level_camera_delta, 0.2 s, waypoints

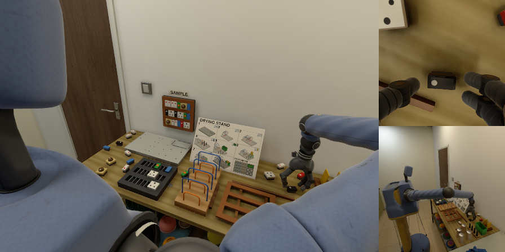R 562 687 703, -1 100 -1, 100 1 -5, 62, tips 0 -43 177, 15 41 178, -15 41 178. Base. Camera 738, 1 45 89, 100 -2 0

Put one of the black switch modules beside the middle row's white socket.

R501512500500500500492t500505500i500495500m500495500
